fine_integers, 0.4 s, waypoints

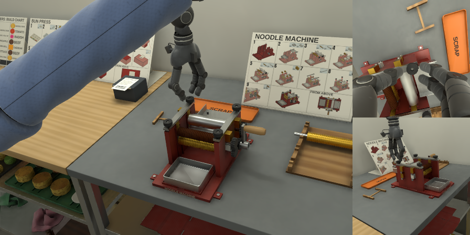R 562 -729 201, 0 0 -100, 61 -79 0, 34, tips 0 -29 176, 15 27 178, -15 27 178. Base. Camera -506 -666 760, 85 -1 -52, -7 -99 -11
56170,-72900,20076,-29699,-10132,-22,3353,0,-2861,17610,1517,2743,17833,-1517,2743,17833,0,0,0

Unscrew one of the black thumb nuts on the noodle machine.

56117,-72808,18380,-29936,-9418,-34,2109,0,-2112,17580,1517,2008,17777,-1517,2038,17780,30,64,8
